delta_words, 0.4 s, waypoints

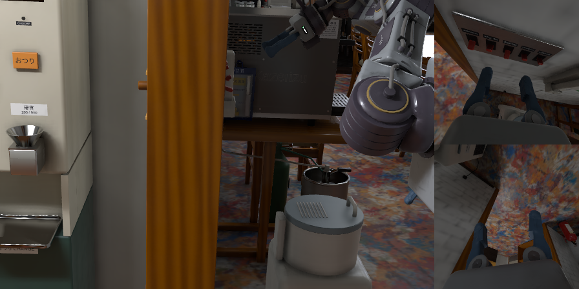R 462 497 1092, -22 98 -4, 79 15 -59, 72. L 125 208 1247, -81 59 -3, -4 0 100, 47. Camera 1491, 2 33 94, 100 -5 0

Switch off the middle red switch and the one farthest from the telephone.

L right 2 up 1 tipaway 0 open 25
